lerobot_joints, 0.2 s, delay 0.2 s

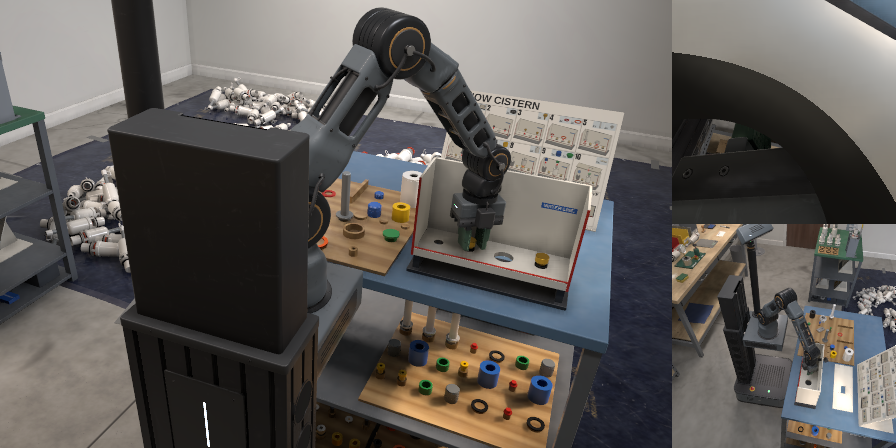R joints 42 28 112 0 40 -73, 376 -281 81, 0 0 -100, 52 -85 0, 27. Torso joints 483. Base. Camera -730 -365 701, 83 29 -48, 35 -94 3
{"j1.pos": 41.6, "j2.pos": 28.3, "j3.pos": 112.0, "j4.pos": 0.0, "j5.pos": 39.5, "j6.pos": -73.2, "grip.pos": 28, "t1.pos": 482.8, "forward.pos": 0.0, "left.pos": 0.0, "turn_left.pos": 0.0}

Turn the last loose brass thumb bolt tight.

{"j1.pos": 41.3, "j2.pos": 28.0, "j3.pos": 112.6, "j4.pos": 0.0, "j5.pos": 39.2, "j6.pos": -49.4, "grip.pos": 0, "t1.pos": 482.8, "forward.pos": 0.1, "left.pos": 0.0, "turn_left.pos": 0.0}
